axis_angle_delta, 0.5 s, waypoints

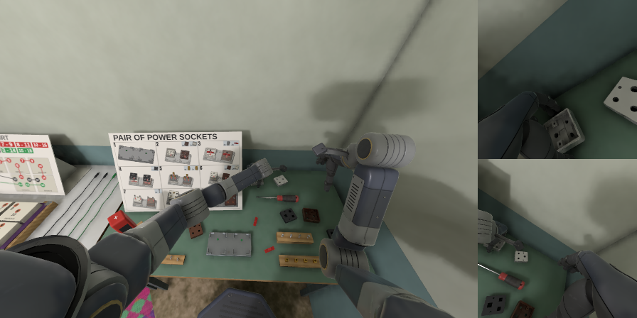R 507 -210 280, 0 0 -100, 100 0 0, 96, tips 15 -12 123, 21 106 124, 4 106 125, -13 107 122, -28 104 102. L 658 7 20, 1 0 -100, -97 -25 -1, 76, tips 15 -1 124, 24 -92 126, 6 -92 125, -10 -40 66, -22 -39 59. Base. Camera 115 13 693, 70 12 -70, 17 -99 0

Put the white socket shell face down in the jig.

right position: 0.0 0.0 0.0; rotation: -0.44 -0.90 -0.04 0.1
left position: 0.0 0.0 -0.1; gripper: 4.0; thumb: 0.0 -1.0 0.0; index: -0.1 0.9 0.0; middle: 0.0 1.1 0.0; ring: 0.0 0.0 0.0; little: 0.0 0.0 0.0
base: 0.0 0.0 0.0
